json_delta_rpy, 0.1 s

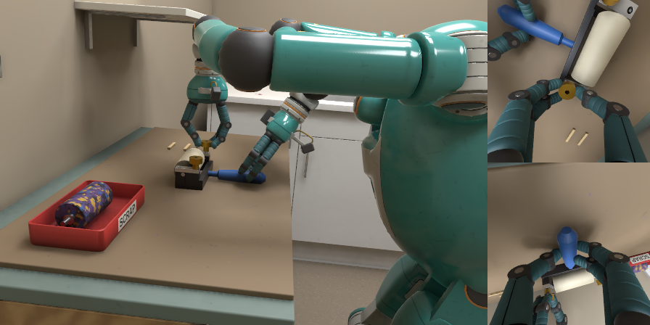R 397 93 35, 51 24 -83, -11 97 21, 18, tips 0 -18 145, 12 19 147, -12 14 145. L 509 46 79, -1 0 -100, 89 45 0, 17, tips 0 17 145, 12 -18 146, -12 -16 146. Base. Camera 254 934 309, 17 -94 -29, -98 -20 7

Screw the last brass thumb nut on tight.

{"right": {"grip": 0.02}, "left": {"position": {"x": 0.2, "y": -0.6, "z": -0.9}, "rotation": {"roll": -0.1, "pitch": 0.2, "yaw": -12.7}, "grip": 0.01, "middle": {"middle_x": 0.0, "middle_y": 1.0, "middle_z": 0.0}}}
